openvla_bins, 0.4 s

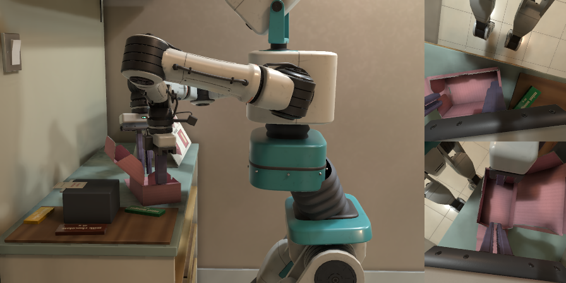R -194 84 1432, 7 100 -6, -93 4 -37, 9. L -136 138 1301, -1 98 19, 37 18 -91, 0. Base. Camera 412, 1 -98 -19

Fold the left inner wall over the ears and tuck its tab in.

128 128 128 128 128 128 19 128 134 129 128 128 128 0 128 128 128
